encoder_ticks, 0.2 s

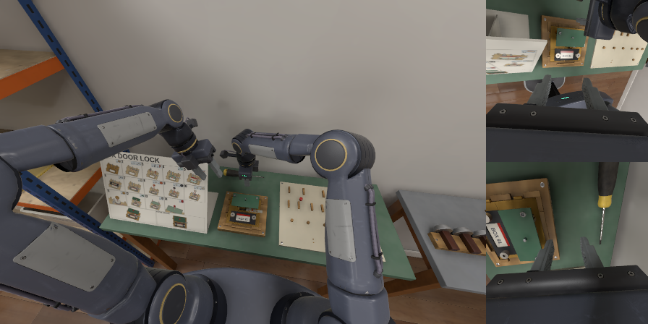R joints -25 59 12 74 -37 63 -36, 515 57 966, 7 -6 -100, 100 -1 7, 43. L joints -1 7 4 106 3 68 4, 388 164 1137, 0 -39 -92, 0 -92 39, 50. Torso joints 577. Base. Camera 51 13 1590, 66 10 -74, 14 -99 0
1763,2721,2190,2894,1623,2763,1641,43,2039,2123,2097,3249,2079,2819,2096,50,577,0,0,2048

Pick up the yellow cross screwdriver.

1725,2821,2170,2733,1603,2805,1625,43,2035,2134,2120,3300,2199,2746,2060,50,577,0,0,2048
